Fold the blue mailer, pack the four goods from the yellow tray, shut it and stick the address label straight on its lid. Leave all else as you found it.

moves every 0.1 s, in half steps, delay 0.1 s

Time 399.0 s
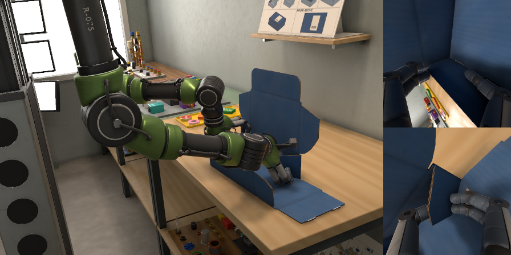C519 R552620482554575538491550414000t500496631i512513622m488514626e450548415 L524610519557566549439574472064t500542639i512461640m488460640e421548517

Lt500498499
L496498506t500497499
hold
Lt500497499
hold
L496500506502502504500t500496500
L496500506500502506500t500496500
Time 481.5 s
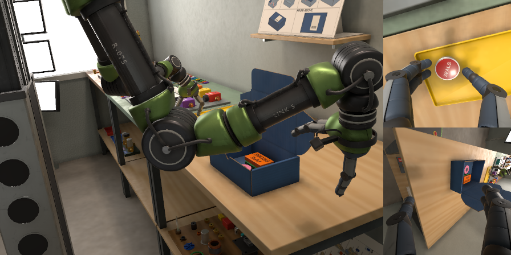C519 R554583420479572566463432563126t500425646i512574647m488574647e479560408 L486618635497600508600502507058t500538646i512463647m488462647e430558552

Lt500495500i500505500m500505500
Lt500495500i500505500m500505500
Lt500495500i500505500m500505500
L497502499t500494500i500505500m500506500
Lt500500499i500500499m500506500
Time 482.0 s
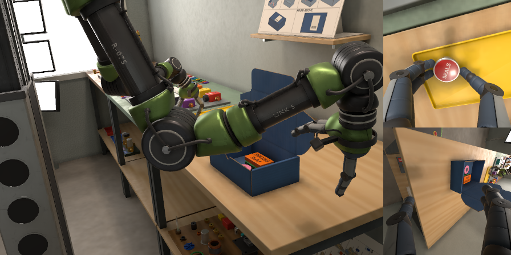C519 R554583420479572566463432563126t500425646i512574647m488574647e479560408 L486619635498600509600502508046t500532646i512469647m488468647e430558552

Lt500498499i500501499m500501499
Lt500494499i500504499m500503499
Lt500490498i500507499m500505499
L497494499t500489498i500507499m500506499
L497482499i500507499m500507499
L497458499t500491498i500508499
L499434498
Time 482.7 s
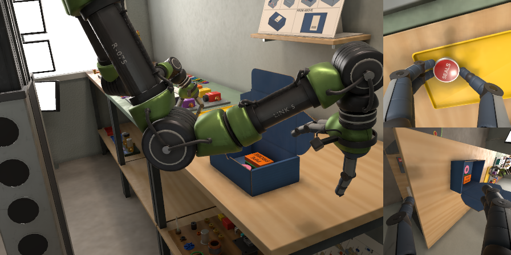C519 R554583420479572566463432563126t500425646i512574647m488574647e479560408 L486619635497600509600502507044t500531645i512470646m488469647e430558552

L499430498
L499438498
L497456499
L497470499
hold
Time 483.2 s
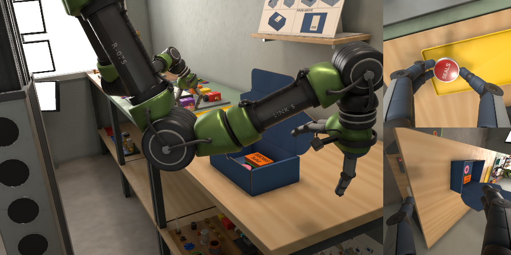C519 R554583420479572566463432563126t500425646i512574647m488574647e479560408 L486608635498600509600502507044t500531645i512470647m488469647e430558552

hold
hold
hold
L505488476500510500500
L509478449500520500500
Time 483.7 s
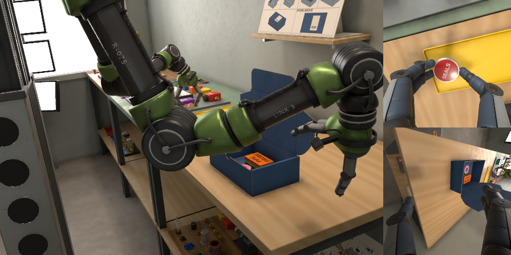C519 R554583420479572566463432563126t500425646i512574647m488574647e479560408 L486606634497600509600502507044t500531645i512470647m488469647e430558552

L518462406499536498500
L522452374499548498500
L526448353497558499500
L528450342498562501500
L528464337498564501500
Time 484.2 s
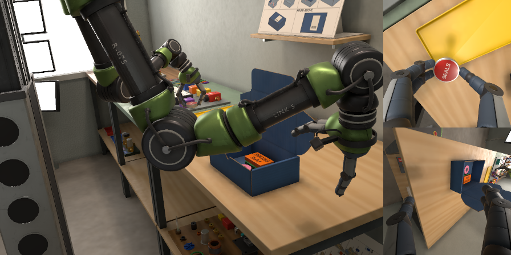C519 R554583420479572566463432563126t500425646i512574647m488574647e479560408 L490599615500600509598501481044t500531645i512470647m488469647e428561543

L529476333498564501500
L530488330498564501500
L530492330498564501500
L530496330497564499500
L530496330497564499500
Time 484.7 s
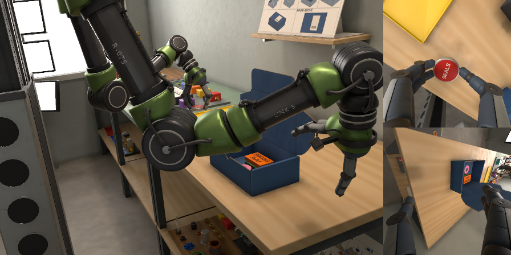C519 R554583420479572566463432563126t500425646i512574647m488574647e479560408 L496595579504600508579502438044t500531645i512470647m488469647e422565528

L530496330497566499500
L532496329500564500500
L534496330500560500500
L540496333500550500500
L547496336497536499500
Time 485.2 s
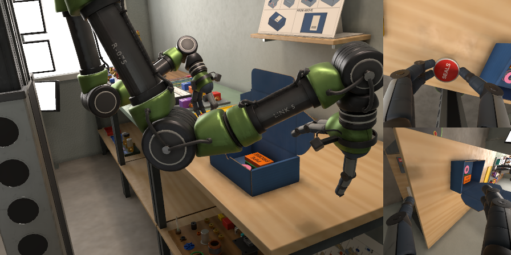C519 R554583420479572566463432563126t500425646i512574647m488574647e479560408 L503594547506600507548503412044t500531645i512470647m488469647e418565521

L557496338
L563500342
L565504346
L564510351
L560518357
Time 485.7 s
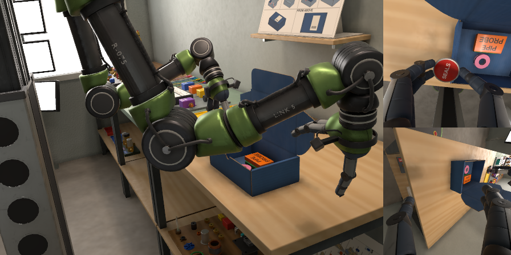C519 R554583420479572566463432563126t500425646i512574647m488574647e479560408 L513594520507600506540503408044t500531645i512470647m488469647e420565520

L557534369
L548554385
L537576416
L522594443
L511590469
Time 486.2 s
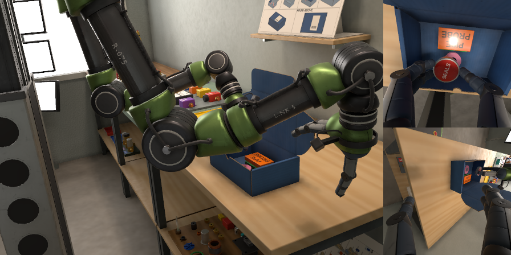C519 R554583420479572566463432563126t500425646i512574647m488574647e479560408 L523603497507600505540502408044t500531645i512470647m488469647e427564518

L503578486
L500556496
L500536500
L500520500
L498508501
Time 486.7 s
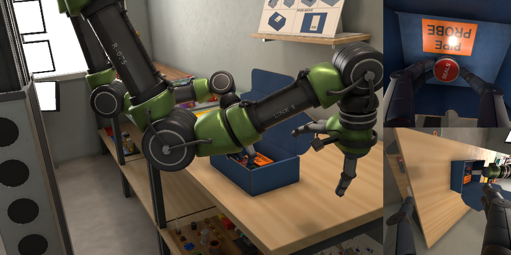C519 R554583420479572566463432563126t500425646i512574647m488574647e479560408 L524616494507600505540502408044t500531645i512470647m488469647e427564517

L498502501
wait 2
R498498501497500499500t500508500i500492500m500492500 Lt500496499i500504499m500504499
R496498502497500497500t500512500i500488500m500488500 Lt500499500i500500501m500500501
Rm500489500 L498500501500500500500t500501500i500498500m500498500
Rt500510499i500490499m500489499 L498496501t500503500i500497500m500497500
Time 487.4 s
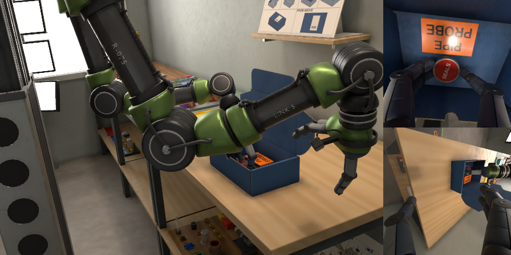C519 R554583420479573565462432563113t500434646i512564647m488564647e478560408 L524617494507600505540502408046t500531645i512469647m488468647e427564517

R498498501t500510499i500490499m500489499 L498480501t500504500i500496500m500496500
Rt500511500i500490500m500489500 L497458503t500509500i500492500m500493500
Rt500512500i500489500m500488500 L494424511t500508500
Rt500512500i500488500m500487500 L486398525
Rt500512500i500488500m500488500 L473392556
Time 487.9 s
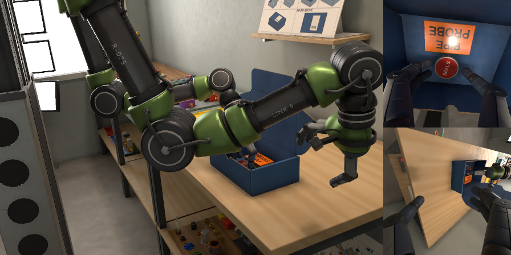C519 R554583420480573565462433564086t500448646i512551647m488550647e478560408 L524612494507600505540502408060t500539645i512462647m488462647e427564517

Rt500512500i500488500m500488500 L459404590
Rt500512500i500488500m500488500 L444432622m500499500
Rt500501500i500499500m500499500 L435458641
Rt500507499i500495499m500495499 L428478652
Rt500504500i500496500m500497500 L427488655
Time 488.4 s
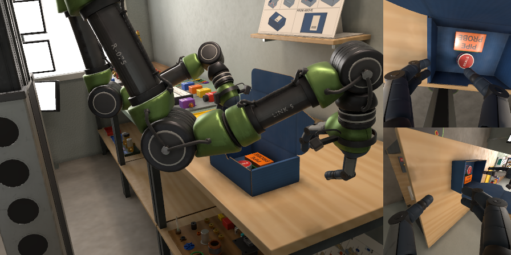C519 R554583420480573565462433564055t500463646i512536647m488535646e478560408 L516595514508600505540501408064t500541645i512460647m488460647e421565520

Rm500495500 L432494645507508495500
Ri500499500m500499500 L438498627513518490500
Rt500510498i500492499m500493499 L449500592526540479500
Rt500501500i500498500m500499500 L460498560538558467500
Rt500506499i500495500m500495500 L469496536548574459500
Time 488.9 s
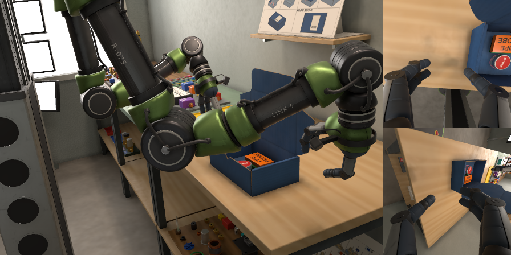C519 R554583420480573565462433564040t500472645i512530646m488529646e478560408 L504594539516598510529506404064t500541645i512460647m488460647e413565519

Rt500496501i500501501m500502501 L473494524551582455500
Ri500501500 L476494521552586457500
Ri500502500 L478494520551590460500
L480494521552592464500
L480492521550592464500
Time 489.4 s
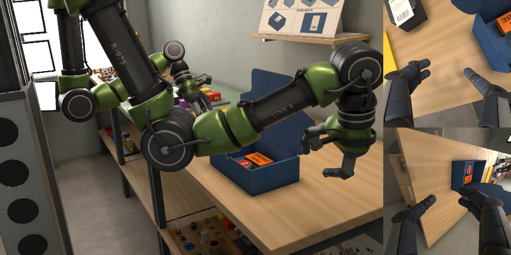C519 R554583420480573565462433564043t500470646i512529647m488529647e478560408 L501593544549584522486533406064t500541645i512460647m488460647e401565513

L480494521549594467500
L479494522547596468500
L479494524548596470500
L480494525548598470500
L482492525547598472500
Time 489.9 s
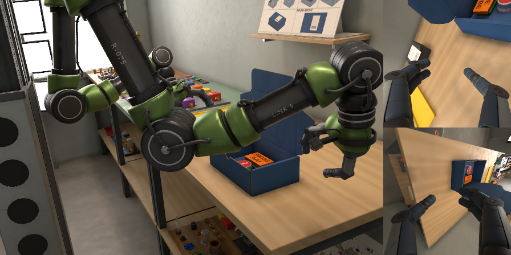C519 R554583420480573565462433564044t500469646i512530647m488530647e478560408 L498591549578563503447569450064t500541645i512460647m488460647e396563506

L483492527546600475500
L485492526545600477500
L485492526544600480500
L485490526540602486500
L485490526536602494500
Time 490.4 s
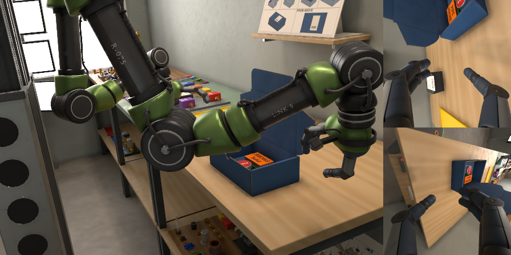C519 R554583420480573565462433564044t500469646i512530647m488530647e478560408 L496589553579554471445584505064t500541645i512460647m488460647e403564508

L486490525535604501500
L488488524536600503500
L491490521533584502500
L491492515526564500500
L493494509517542499500
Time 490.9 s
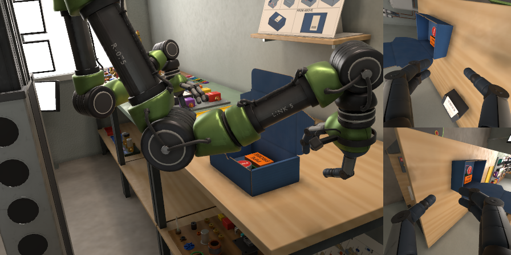C519 R554583420480573565462433564044t500469646i512530647m488530647e478560408 L493588557549563440468577555064t500541645i512460647m488460647e415565521

L493496505512526502500
L497496503
L498498501503506501500
hold
hold
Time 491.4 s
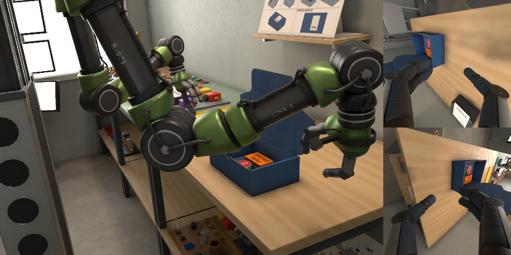C519 R554583420480573565462433564044t500469646i512530647m488530647e478560408 L492587558537569437480572567064t500541645i512460647m488460647e418565524

hold
B496497499
B486490497
B474480494
B465474492
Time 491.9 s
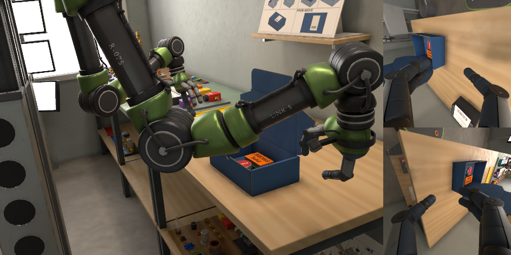C519 R551583415480574565463433564044t500469646i512530647m488530647e474560403 L490588554536568436480572566064t500541645i512460647m488460647e414565518

B464474492
B472480494
B486490497
hold
hold
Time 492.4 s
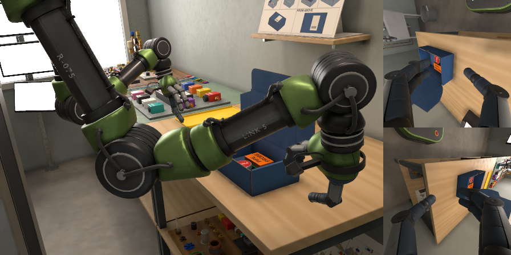C519 R539583397482573566463433564044t500469646i512530647m488530647e465560390 L481586537535569437482572568064t500541645i512460647m488460647e407565507

hold
hold
hold
hold
hold
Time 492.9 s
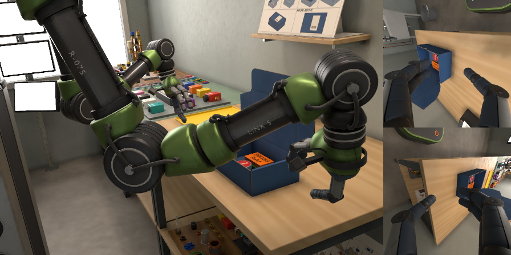C519 R541583400482573566464433565044t500469646i512530647m488530647e465560391 L482587540535568436482572567064t500541645i512460647m488460647e407565507

hold
hold
hold
hold
hold
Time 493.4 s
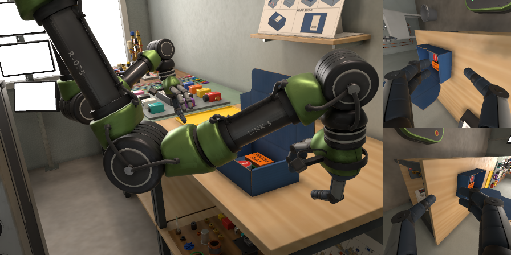C519 R541583400481573565464433565044t500469646i512530647m488530647e465560390 L483587540535568436482572567064t500541645i512460647m488460647e407565507

hold
R498496501 L498496501
R500488500e502488499 L500488500e503488501
R498472501e502472499 L500474500e501474502
R498454501e502456499 L498456501e501456502
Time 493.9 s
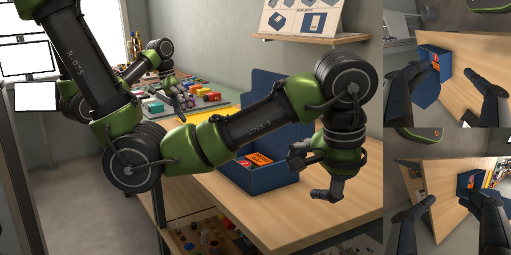C519 R541582400482573566464433565044t500469646i512530647m488530647e465560390 L483586540535568436482572567064t500541645i512460647m488460647e407565507

R497438499e504446498 L497440499e503446503
R497432499e504442500 L496432500e503442503
R497434499e504440500 L497432499e503442503
R498436501e504440500 L498434501e503442503
R498438501e502442499 L498438501e503442501
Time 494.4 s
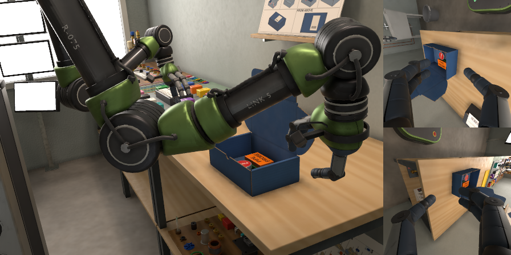C519 R541571400482573566464433565044t500469646i512530647m488530647e465550390 L482575540535568436482572567064t500541645i512460647m488460647e408556508

R498440501e502442499 L498442501e501442502
R497442499e500442500 L497444499e500442500
R497442499e500442500 L497444499e500442500
R497442499e502442499 L497442499e501442502
R498442501e502442499 L498442501e501442502
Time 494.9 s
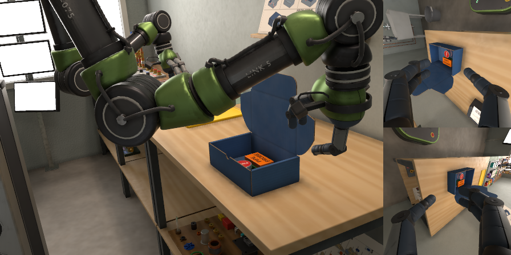C519 R541559400482573566464433565044t500469646i512530647m488530647e466539390 L482564540535568436482572567064t500541645i512460647m488460647e408544508

R498444501e500442500 L498444501e501442502
R498452501e498442501 L498452501e499442498
R497468499e496456502 L497468499e497454499
L497482499
hold
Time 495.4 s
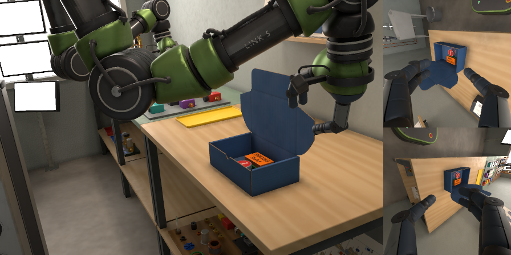C519 R541550400481573566464433565044t500469646i512530647m488530647e465527390 L482554540535568436482572567064t500541645i512460647m488460647e407532507

R498496501
hold
hold
R505500522506504500500 L506514489500492500500t500508501i500492500m500492500
R511506547514510498500 L517530473500484500500
R521514584524520501500 L532556452497470499500t500507500
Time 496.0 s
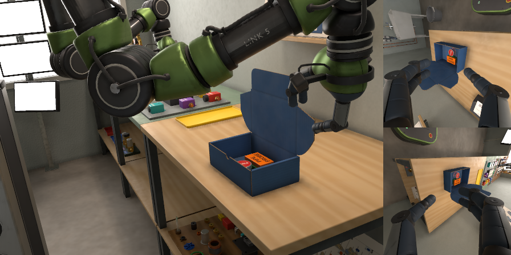C519 R541550400482573566464433564044t500469646i512530647m488530647e465527390 L483554540535568436481572567067t500543645i512459647m488458647e407532507

R529522613533528508500 L545574436497460499500
R537526632541534522500 L551588425497454497500
R540528641546538538500 L556594421497450497500
R542526645545540551500 L556596421496450495500
R542526645541542557500 L557594418496450495500
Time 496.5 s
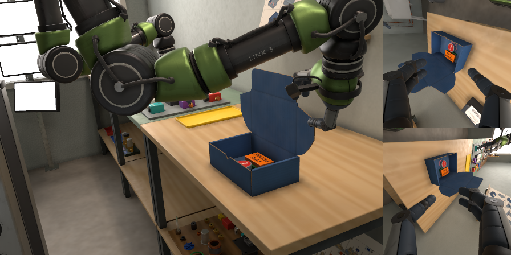C519 R548554424490553584484415551044t500469646i512530647m488530647e468526394 L493570527552567447464573558080t500549645i512452647m488452647e397532499

R541526647536542561500 L559582411493450494500
R539526648532544563500 L559564402493450492500
R539526648527544567500 L561544391490452491500
R538524645523544566500 L563530384490454491500
R530520622517538558500 L565522378488454492500
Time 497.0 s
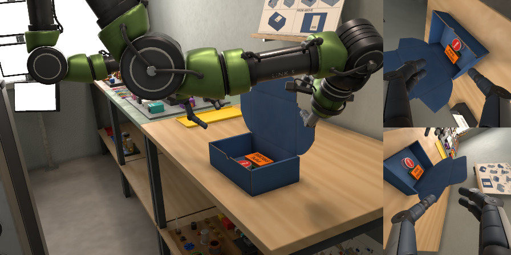C519 R556559450498530595528409530044t500469646i512530647m488530647e476522398 L504583511568563463452577542080t500550645i512452647m488452647e392532499

R523516592512528545500 L566518376487456490500
R514510561508520531500 L566516376485456489500
R509506537506512519500 L562514377483460490500
R504502520 L553510396484466492500
L541508421487474495500
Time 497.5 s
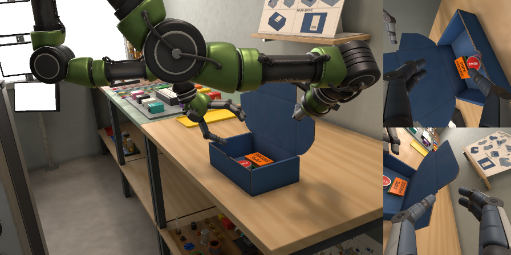C519 R562562469508522597559420513044t500469646i512530647m488530647e484518404 L518588486581556482447583518080t500550645i512452647m488452647e398532503

L526504448492484497500
L517502467495490498500
hold
hold
hold
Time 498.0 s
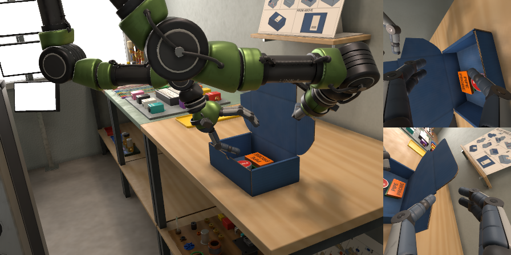C519 R562562469509522597560421513044t500469646i512530647m488530647e484517404 L523589477584553487447585509080t500550645i512452647m488452647e402532503

hold
hold
hold
R496498502
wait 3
R494496507t500498500i500502500m500502500 L497504499
R490496513 L496510500
R481498532501500502500m500502500 L496520500
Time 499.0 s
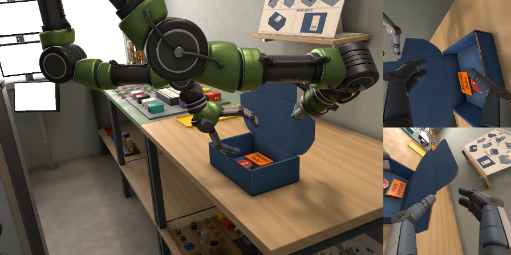C519 R562562469509522597559421513044t500469646i512530647m488530647e484518404 L523589477584553487447585508080t500550645i512452647m488452647e402532503

R475498549 L494524502
R472500559503498501500 L494526502
R473500556507496495500 L494522502500502500500
R478502541513492479500
R482506525520490459500
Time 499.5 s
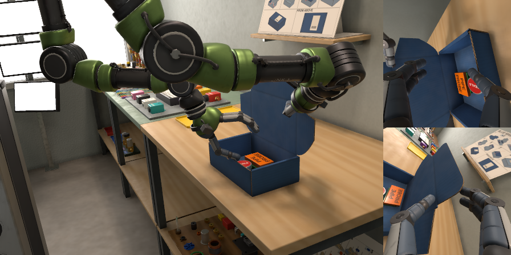C519 R558562478508521597560421512047t500467646i512532647m488532647e481519407 L523593477584553487448585508080t500549645i512452647m488452647e403532503

R483508507527490439500
R478508494530490425500
R472508485531490412500 Lt500504500
R467510483530492404500
R466516481530494399500 Lt500505500
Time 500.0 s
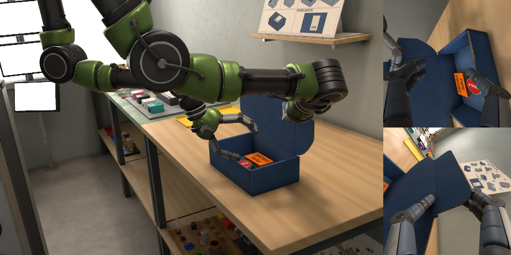C519 R554563480505502600525403501048t500467646i512533647m488532647e474522406 L523594477584553487447585509077t500546645i512452647m488452647e403532502

R468522481529498397500t500499500
R470530480526500401500 Lt500506500
R473536481522502405500i500498500
R478542483517504415500t500497500 L496504500t500507500
R481548486513506426500
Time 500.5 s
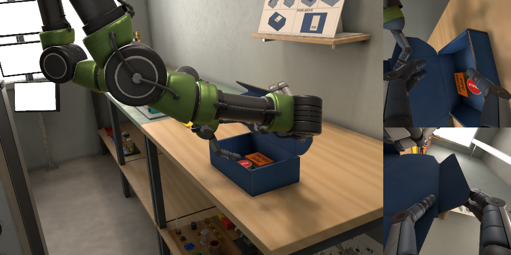C519 R548566477496482598462409482046t500470645i512533647m488532647e466526403 L523594477584553487448585509078t500547646i512452647m488452647e403532502

R485552489509508442500t500494501i500497499
R489554494502508458500i500496499 Lt500507499
R494552496497508477500t500493501
R498550501493506494500t500493501i500495499 Lt500508499
R501542502492506506500t500493501
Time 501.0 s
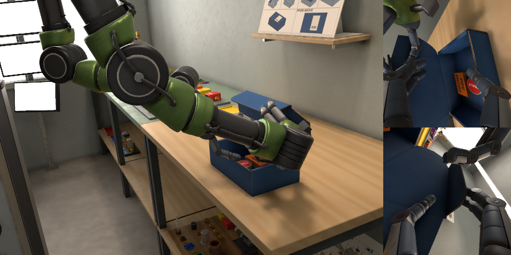C519 R545576475493480598431430480047t500469645i512534647m488532647e467526403 L523594477584553487448585509078t500547646i512452647m488452647e403532502

R503534503489504511500i500494499 Lt500509499
R503522503491502510500i500493498
R502512504
Rt500503499i500496499m500497499
Rt500508498i500495499m500494499 Lt500509500
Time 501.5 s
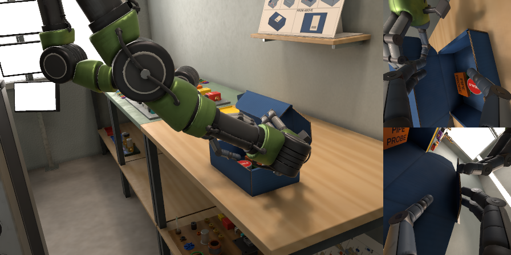C519 R546582475496485599434426486052t500464646i512533646m488532647e469525404 L523593477584553487448585509079t500548645i512452647m488452647e403532502

R498500501t500513497i500492499m500491498
Rt500501500i500499500m500501500 Lt500509499
Lt500509499
Ri500501501
hold
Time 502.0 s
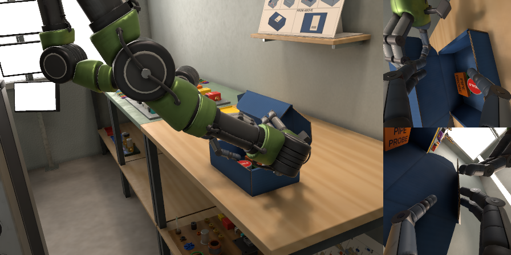C519 R546583475496485599434426487047t500469645i512533646m488532646e470525404 L523593477584553487448585509079t500549646i512452647m488452647e403532502

hold
Rt500499500
Lt500510499
Ri500496499
Ri500495499
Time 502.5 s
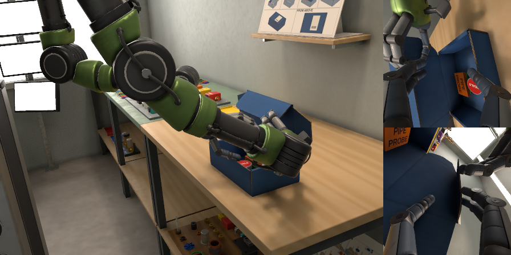C519 R546583475496485599434426486050t500467645i512535647m488533647e470525404 L523593477584553487448585509079t500549646i512452647m488452647e403532502

R496496495t500495500i500501499m500505500 Lt500494500i500508500m500508500
R493490488 Lt500499500i500501500m500501500
R491482467i500502499m500504500 L496504500t500490500i500507500m500507500
R494474442m500501500 L497496499t500481497i500514498m500514498
R497468424500504506500i500501500 L497482503497498499500t500475495i500520497m500520497
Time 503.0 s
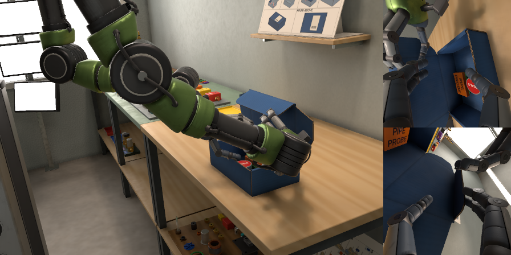C519 R545582474496485599434426486058t500463645i512536646m488539647e467526403 L523594477583554487447584509071t500544646i512456647m488456647e403532502

R501466418501508517500m500497500 L493460509494494502500t500476494i500520497m500521497
R504468431500518537500 L485448532484480509500t500509502i500496501m500496501
R506470456498528559500m500499500 L473444565468460517500t500516504m500490502
R506474478498538579500 L459448601452442526500
R508474493496544590500 L450450626442430532500
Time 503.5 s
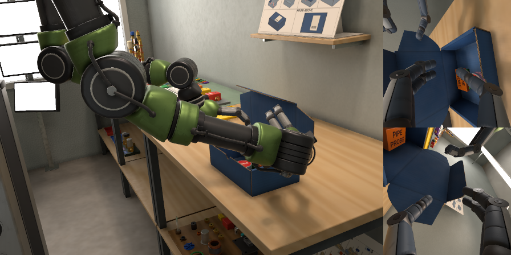C519 R546575460509486599450414492058t500462645i512537646m488537647e453530398 L521587483582557491443582494051t500534645i512466646m488466646e399532503

R509474496496546597500 L445452641434428534500
R512472497496548597500 L445450646429428533500
R514474497496548597500 L460446646427432532500
R514474497496548597500 L491438642425438528500
R514474497497548598500 L525426641427444523500
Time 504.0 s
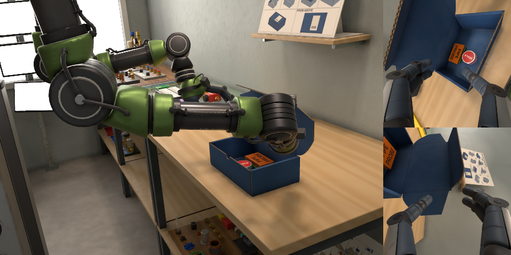C519 R549571459539502592504400501058t500462645i512537646m488537647e444532398 L511579507570571498442555440057t500538646i512463647m488463646e398532502

R514474497497548598500 L551420639428452521500
R516474496495548599500 L562426626438460517500
R516472496494546597500 L564444603449468512500
R514472497496546597500 L555470571464478508500
R514472497496546597500 L540494535
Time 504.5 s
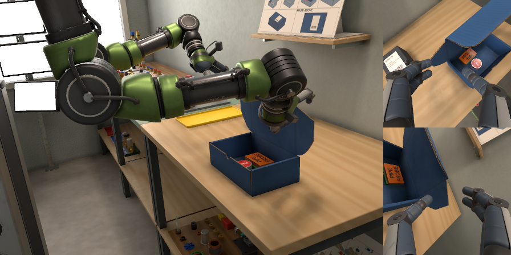C519 R552567458554536576563423491058t500462645i512537646m488537647e448531399 L520566532561577485462512408057t500538646i512463647m488463646e418530512

R514472497496546597500 L524506512
R516472496497546598500 L511508500
R517480499496542590500
R518492506496534575500
R516506513498524553500
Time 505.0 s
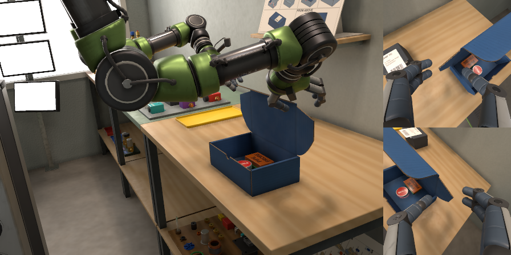C519 R556563458538571559591480465058t500462645i512537646m488537647e467526403 L525566537561577482467503406057t500538646i512463647m488463646e425528517

R513516516500514530500
R508516514
hold
R499504503
hold
